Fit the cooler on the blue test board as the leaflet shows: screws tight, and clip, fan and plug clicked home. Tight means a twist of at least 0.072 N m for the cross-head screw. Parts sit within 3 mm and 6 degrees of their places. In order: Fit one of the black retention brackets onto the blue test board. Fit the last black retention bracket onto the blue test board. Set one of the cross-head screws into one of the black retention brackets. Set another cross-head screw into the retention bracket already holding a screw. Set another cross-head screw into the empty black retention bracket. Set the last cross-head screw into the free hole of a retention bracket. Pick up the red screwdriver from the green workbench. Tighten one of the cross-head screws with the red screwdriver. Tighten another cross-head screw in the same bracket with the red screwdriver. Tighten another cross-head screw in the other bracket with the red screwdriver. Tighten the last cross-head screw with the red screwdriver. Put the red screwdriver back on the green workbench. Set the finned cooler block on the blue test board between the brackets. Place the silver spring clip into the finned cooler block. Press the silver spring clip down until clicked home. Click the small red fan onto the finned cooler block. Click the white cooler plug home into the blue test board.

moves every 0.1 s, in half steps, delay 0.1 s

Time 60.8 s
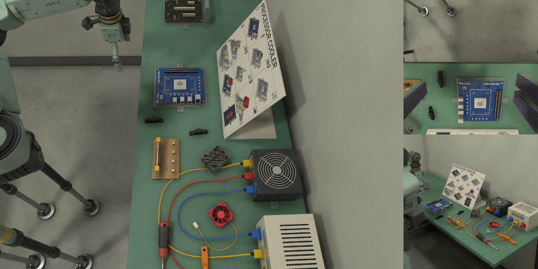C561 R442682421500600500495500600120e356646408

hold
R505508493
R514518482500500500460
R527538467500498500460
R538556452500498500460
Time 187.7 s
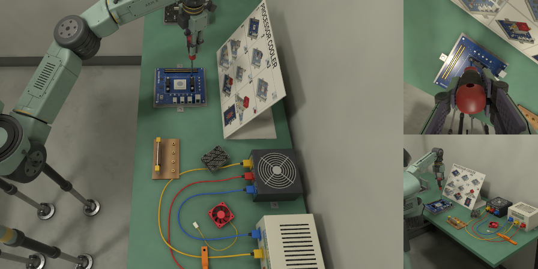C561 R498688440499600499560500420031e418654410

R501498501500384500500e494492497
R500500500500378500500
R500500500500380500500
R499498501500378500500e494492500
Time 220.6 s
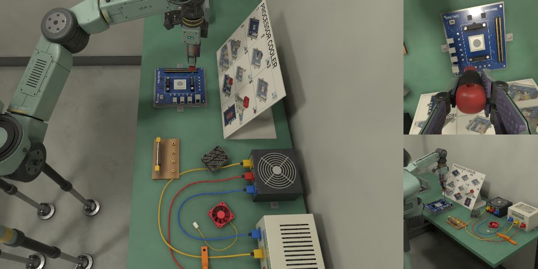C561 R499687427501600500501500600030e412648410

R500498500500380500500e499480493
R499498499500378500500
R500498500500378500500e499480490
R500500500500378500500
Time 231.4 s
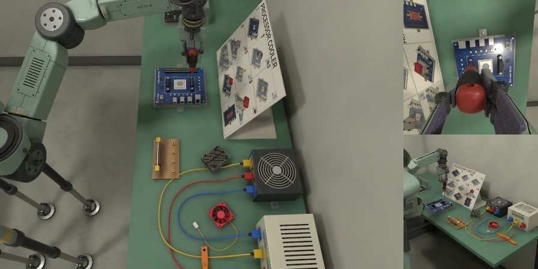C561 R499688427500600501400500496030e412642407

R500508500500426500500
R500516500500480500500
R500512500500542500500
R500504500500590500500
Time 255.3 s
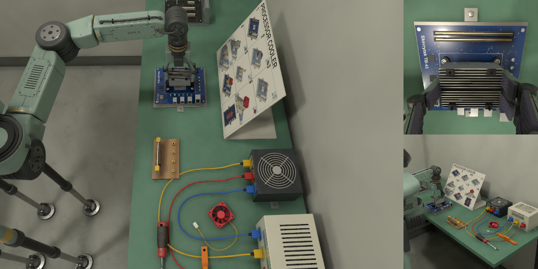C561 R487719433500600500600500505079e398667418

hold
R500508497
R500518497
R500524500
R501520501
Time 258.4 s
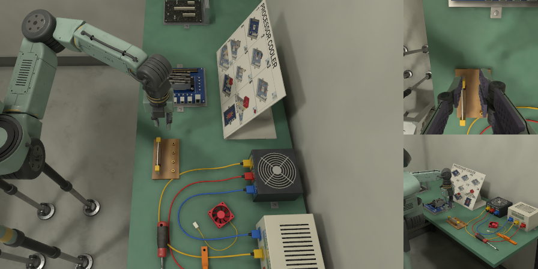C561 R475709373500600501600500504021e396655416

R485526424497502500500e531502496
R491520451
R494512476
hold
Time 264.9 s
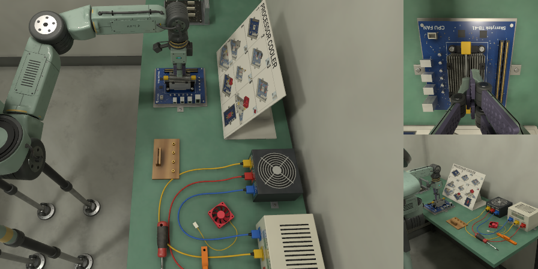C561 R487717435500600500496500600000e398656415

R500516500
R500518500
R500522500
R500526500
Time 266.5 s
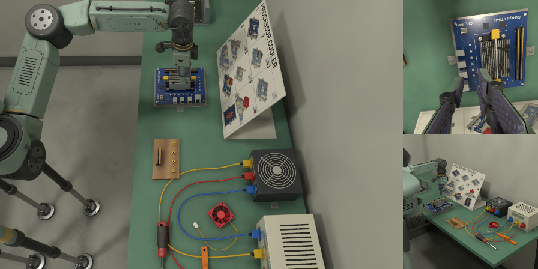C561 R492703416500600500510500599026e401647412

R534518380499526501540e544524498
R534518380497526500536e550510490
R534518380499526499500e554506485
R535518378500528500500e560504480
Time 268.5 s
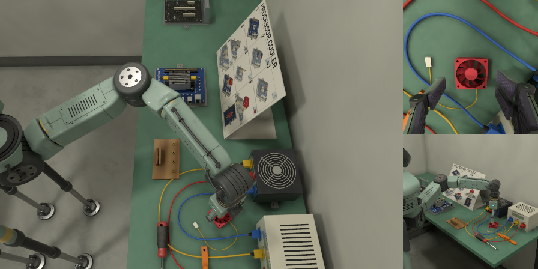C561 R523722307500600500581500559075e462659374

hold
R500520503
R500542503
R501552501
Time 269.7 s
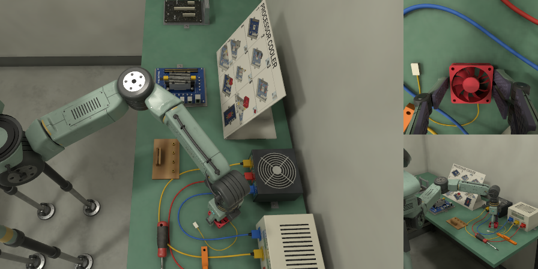C561 R523732308499600500581500559065e463664374

hold
hold
hold
hold
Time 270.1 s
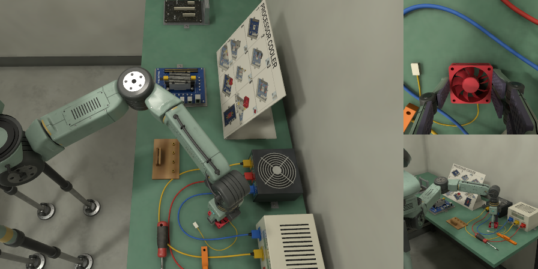C561 R523732308500600500581500559059e463664374

R500480500
R500454503
R498422507500504500500
R497398511500508500500e486450502
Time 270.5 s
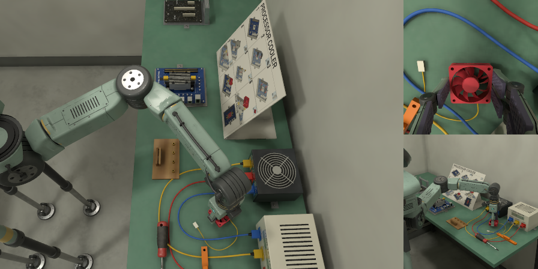C561 R523726308500600500581500558059e462663375

R495384515500512500500e482440501
R493378520500514500500e479442500
R492374521500514500500e480448499
R492376524500514500500e480450496
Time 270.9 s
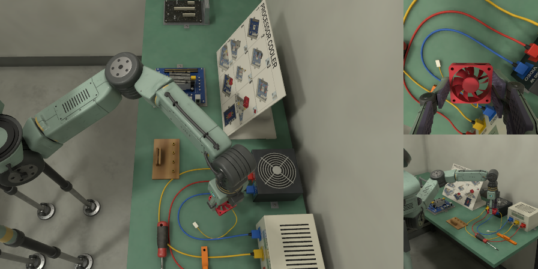C561 R522702311500600500586500551059e459652375

R489384532501516501500e477452499
R484388545501518501500e471452504
R474400564500518500500
R468420583500518500500
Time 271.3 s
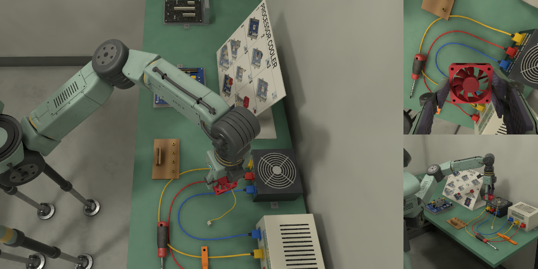C561 R519677319500600500591500540059e454641375

R461446600501518501500e447488554
R458468611501516501500e439496564
R457488616501514501500e435506568
R456496618501514501500e435516568
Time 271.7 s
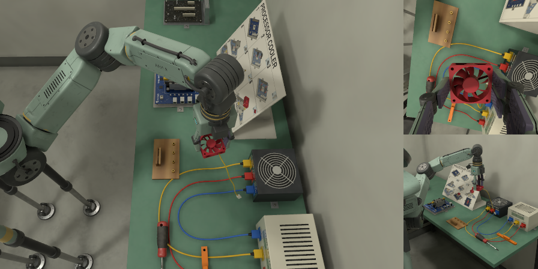C561 R511667340501600500596499529059e443638386

R455500617501516501500e435518562
R455502617501516501500e432518556
R454502618500514500500e431520552
R455502620500514500500e430516545
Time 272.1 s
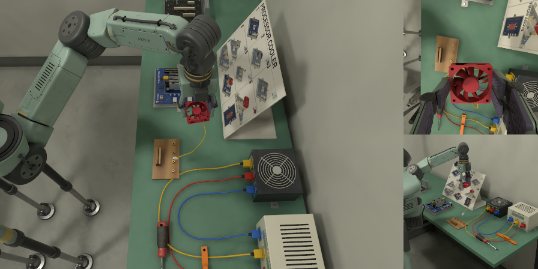C561 R501667364500600500598500518059e428642399

R455500617501514501500e425496533
R457500616501514501500e429494527
R461504606501512501500e441506524
R470514592500510500500e459518521
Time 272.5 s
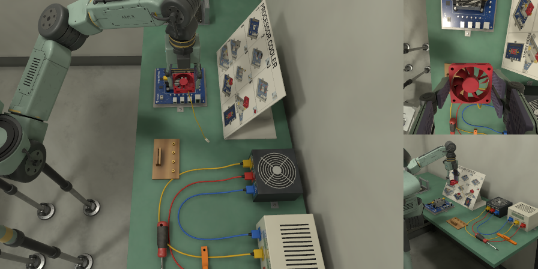C561 R492667388500600500600500508059e413643407

R483528573e465514515
R492540559501502501500e470502509
R495550554e476506509
R497556557e481520512
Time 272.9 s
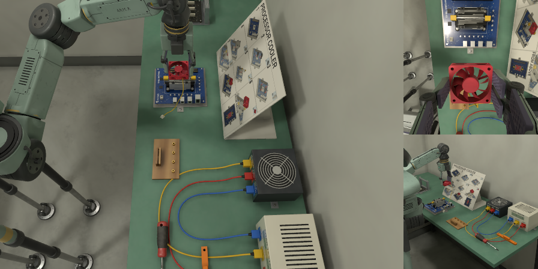C561 R488674403499600500600501505059e405645411

R497564562e482534516
R497564562e485536516
R496566564e485540516
R497568565e488538514
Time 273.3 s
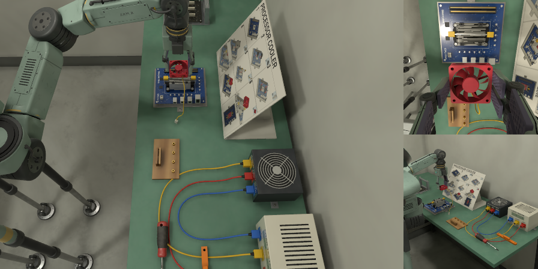C561 R488687416499600500600501505059e402651414

R497570565e490538512
R499570561e490534509
R498570551
R498568542
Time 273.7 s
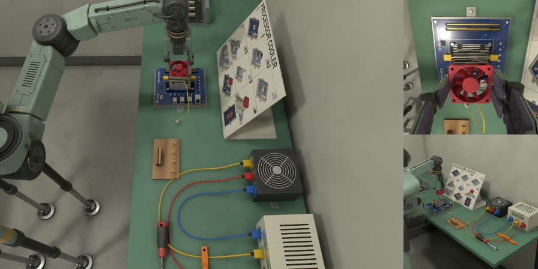C561 R487701429500600500600500505059e400659416

R499558525
R499546511
R499524501
hold
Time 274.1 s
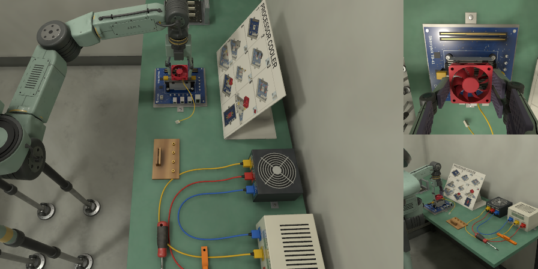C561 R487712433500600500600500505059e399666418

hold
hold
hold
hold
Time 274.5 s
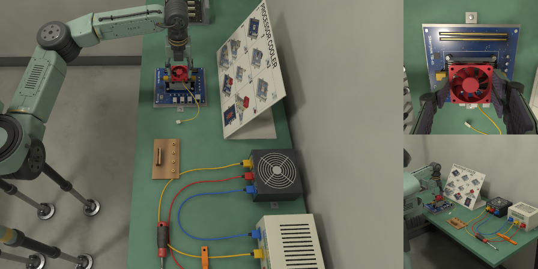C561 R487713433500600500600500505059e399666418

hold
hold
hold
hold
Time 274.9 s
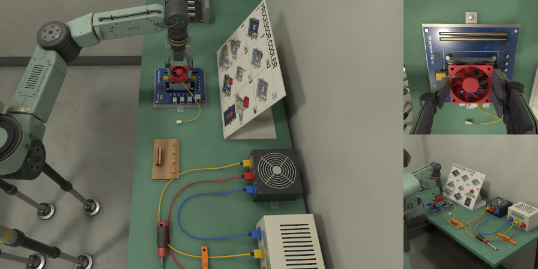C561 R487713433500600500600500505059e399666418

R500502500500500500490
R500508500
R500514500500502500500
R500518500
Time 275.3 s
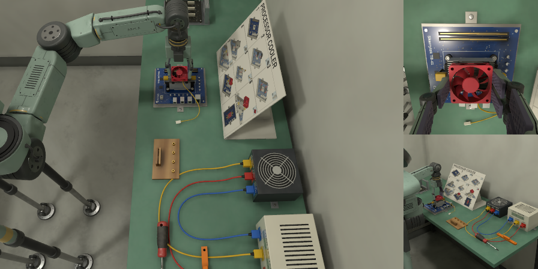C561 R487714433500600500600500505059e399667418

R500516500
R500510500
hold
hold
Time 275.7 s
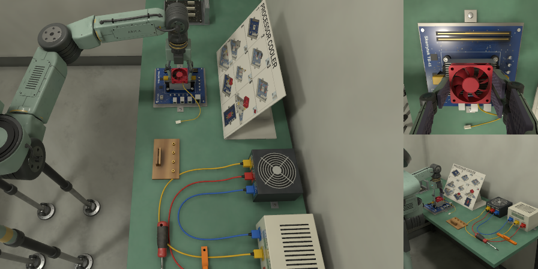C561 R487716433500600500600500504059e399668418

hold
R500504500
R500506500e497498500
R500500500
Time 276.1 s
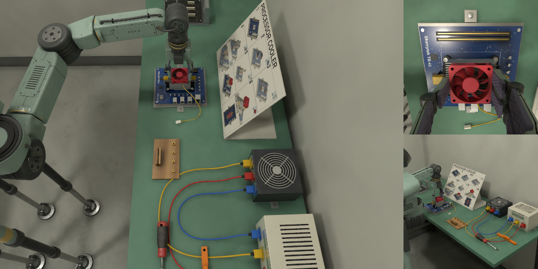C561 R487716433500600500600500504059e399668418

hold
hold
hold
hold
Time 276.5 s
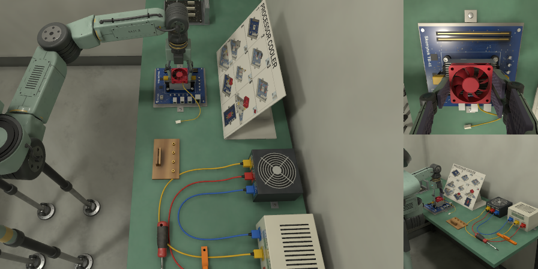C561 R487716433500600500600500504059e399668418

hold
hold
R500506500
R500512500
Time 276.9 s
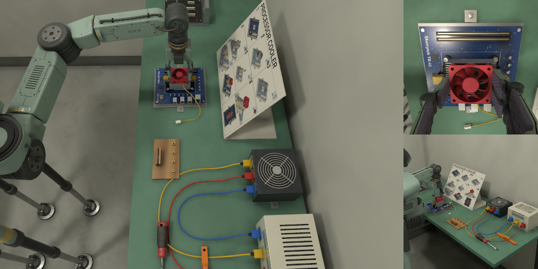C561 R487716433500600500600500504059e399668418

R500516500
R500522500
R500528500
R500532500
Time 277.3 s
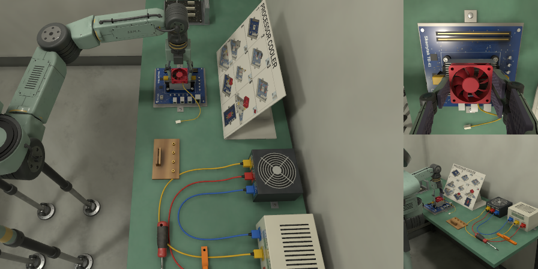C561 R487716433500600500600500504059e399668418

R500532500
hold
hold
R500522500
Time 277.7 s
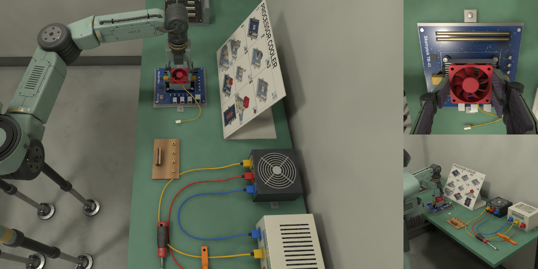C561 R487716433500600500600500504059e399669418

R500514500
R500506500
R500498500
R500496500
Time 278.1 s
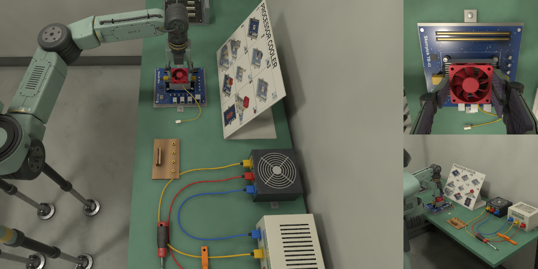C561 R487716433500600500600500504059e399669418

hold
hold
R500496500500500500510
hold
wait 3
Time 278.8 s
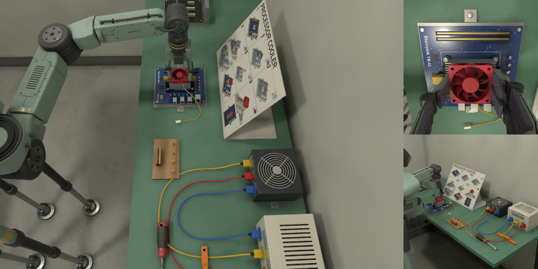C561 R487716433500600500600500504059e399669418

hold
hold
hold
R500502500
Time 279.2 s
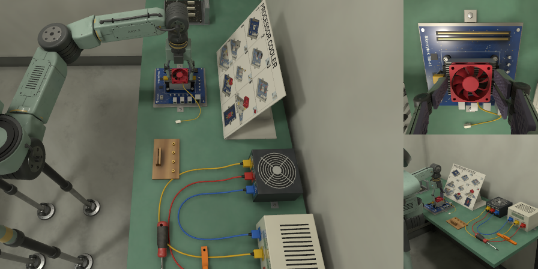C561 R487716433500600500600500504069e399668418

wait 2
R500484500
R500464497500496500500
R501444480500478500500
R502442460500456500460e502462493
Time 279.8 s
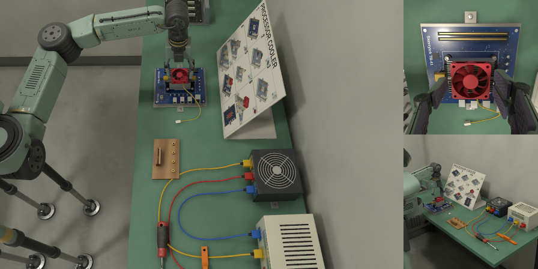C561 R487712433500600500600500505069e399667418

R504460439500428500460e497468494
R505494422500410500460e494484497
R504524412500400500460e494496500
R504538410500398500464
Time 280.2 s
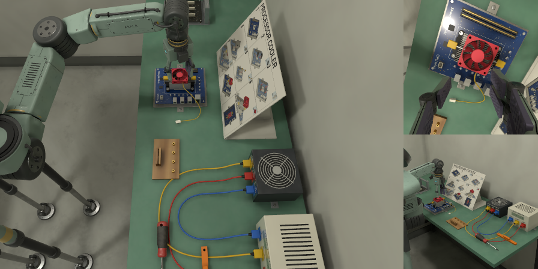C561 R488705422500600500588500548055e399661417

R505546414499396499500e503502500
R505552420497398500500e507502499
R502560428497400500500e510504499
R503562438499406501500e511510501
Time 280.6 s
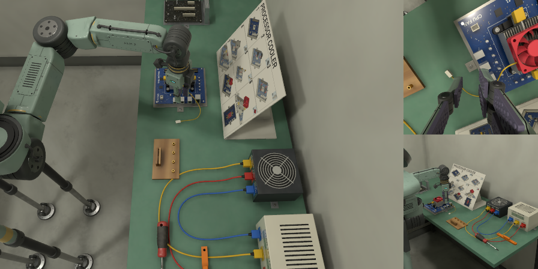C561 R489714404500600501534499594020e399661417

R502550458500428500500e511510501
R501536472499450499500e508510500
R501520486499472499500e503504500
hold
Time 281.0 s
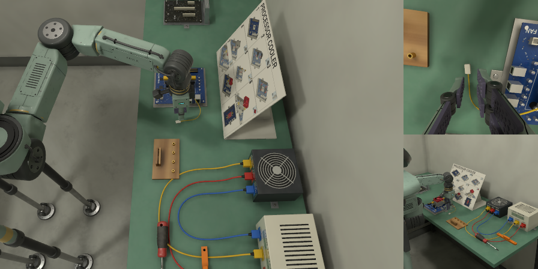C561 R489724394500600500481500598019e401663417

hold
hold
R500516500
R500530500
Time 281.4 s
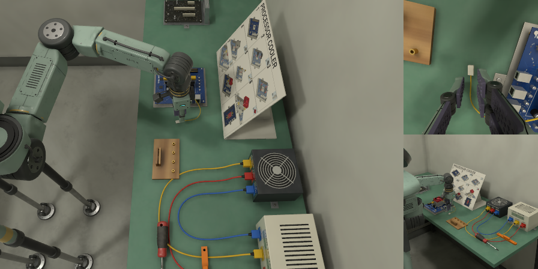C561 R489725393500600500476500597019e402663417

R500538500
R500530500
R500518500
hold
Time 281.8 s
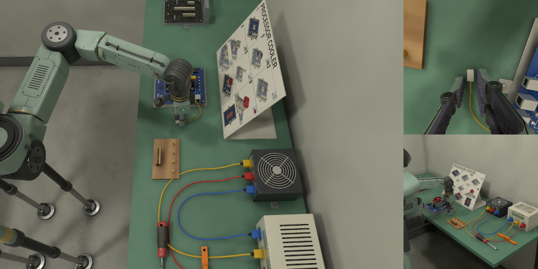C561 R489732393500600500477500597019e402667417

hold
R500500500500500500490
hold
hold
hold
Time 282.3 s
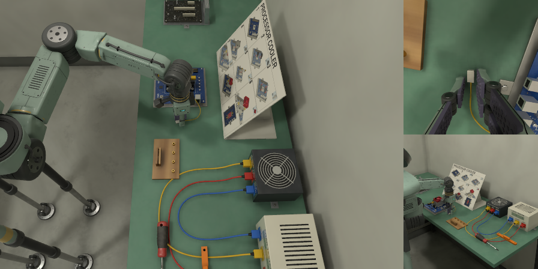C561 R489733393500600500477500597014e402667417

hold
hold
R499482501
R493466504500494500500
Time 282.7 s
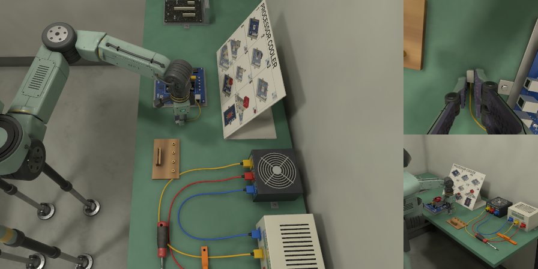C561 R489733393500600500477500597010e402667417

R481464512500460500500e477472499
R470474517500424500500e465470500
R462484524500402500500e459472500
R458492525500396500500e453474499
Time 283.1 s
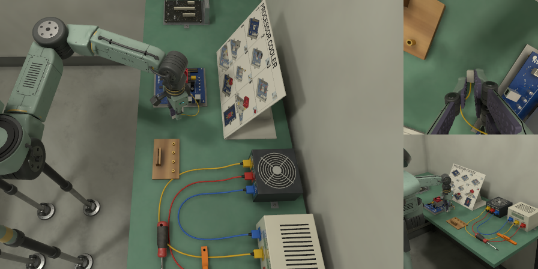C561 R485726396500600500444500583010e398662417

R456498526499396501500e452476498
R455500528499396501500e453478496
R455500528500396500500e452478495
R455502525500396500500e454476494
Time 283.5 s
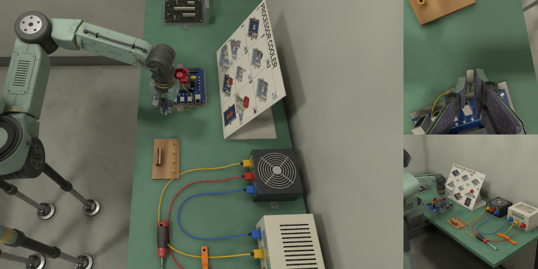C561 R475725401500600500403500523010e388657417

R455502525500398500500e454476491
R456502526500398500500e455476489
R455502528499398501500e457476488
R456504526499398501500e461474487
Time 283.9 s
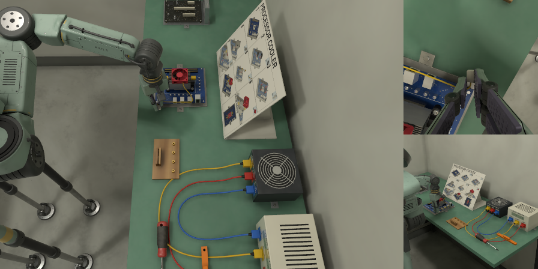C561 R466726407501600500413501451010e378652415

R454512526500398503500e462476486
R448520523500402506500e467480487
R445530520500430508497
R443536517499464514507
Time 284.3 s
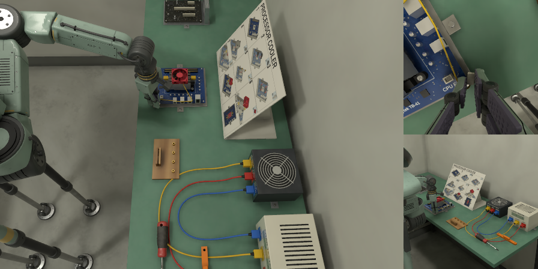C561 R465727410507600500460502408011e372649413

R496492501501504501500e503498500 B500500500
Re509490498
hold
hold
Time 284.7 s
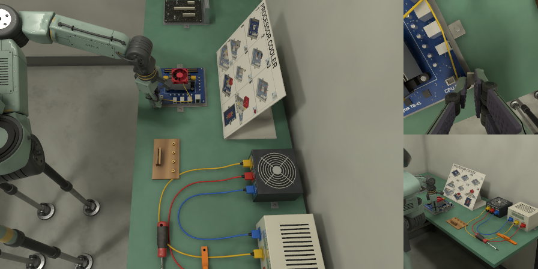C561 R466726410510599500460504409010e371649413

hold
R487502504500498506500
hold
R491502502
R493502501
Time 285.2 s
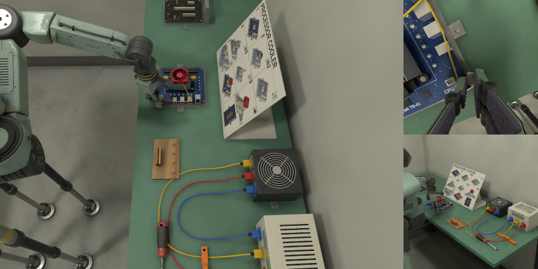C561 R466727409510599499460503408010e371649413

R494502503
R496502501
R497502500
R497502500
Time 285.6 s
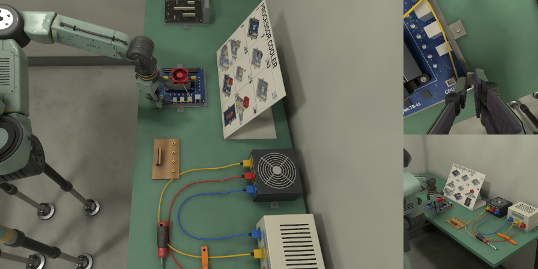C561 R467727410509600499460503408010e372649413

R500500500
R500500500500500503500
R501498501
R507486499500502503500
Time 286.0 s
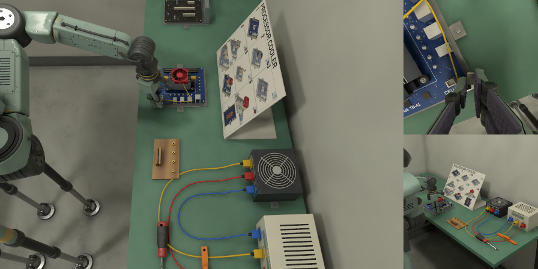C561 R467727409508600499461503408010e373649413

R516472496500504506500
R521458497501506507500e530498503
R521450497501508507500e529506506
R519444497501508507500e530500503
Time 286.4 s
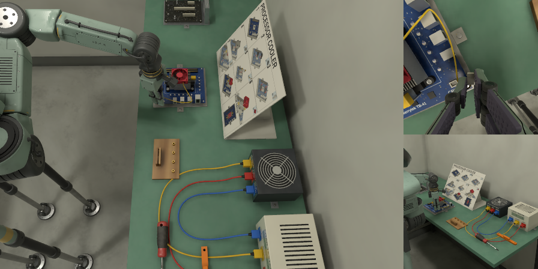C561 R470722409505600499459502409010e377648413

R514446498501506507500e529482496
R511454498501504507500e524482494
R509466498500504506500e518498499
R506482500e510506502
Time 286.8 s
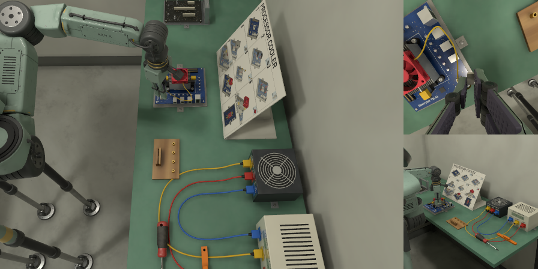C561 R473711408500600500455500411010e382646413

Re503506503
hold
hold
R500500500
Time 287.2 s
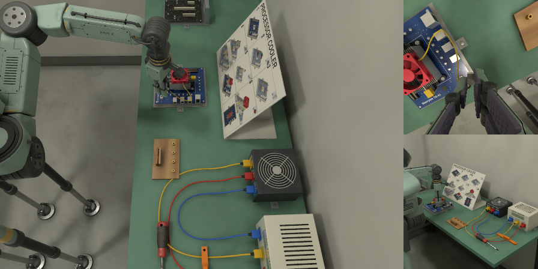C561 R473708408499600500454499411010e384647413

R499496499
R496492498
R494490500
R494490500
R494490500
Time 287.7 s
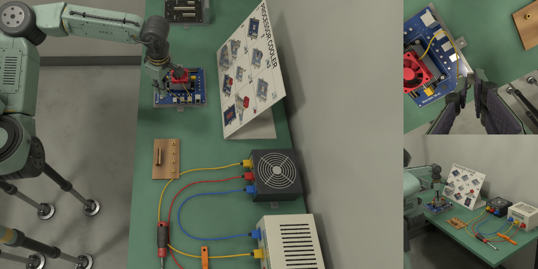C561 R473707408499600500454499411010e383646413

R494490500
R494490500
R494490500
R494488500
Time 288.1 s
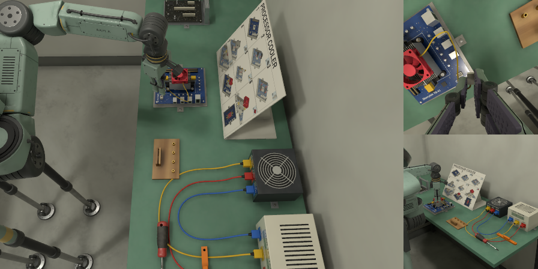C561 R472705408499600500454499411010e382645413

R496490498
R497494500
hold
hold
